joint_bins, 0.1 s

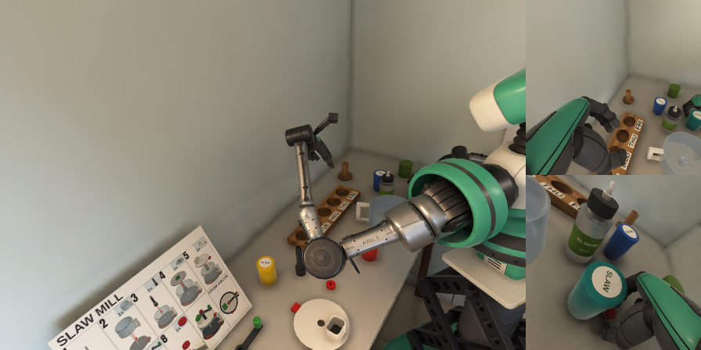R joints 16 48 -34 128 31 -69 31, 410 -130 878, -1 4 -100, 93 36 0, 34, tips 15 22 125, 23 71 126, 6 71 126, -10 40 66, -22 38 59. L joints 27 64 11 114 97 -87 24, 422 280 1165, -12 -48 -87, -96 27 -1, 34, tips 15 -23 124, 24 -71 125, 6 -71 125, -10 -40 66, -22 -39 60. Torso joints 299. Base. Camera -343 732 1692, 81 -23 -53, -35 -92 -14

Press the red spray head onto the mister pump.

128 128 128 128 127 129 128 90 128 128 128 128 128 128 128 128 128 128 128 128 128 128 128 128 128 128 128 128 128 128 89 128 128 128 128 128 128 128 128 128 128 128 128 128 128 128 128 128 128 128
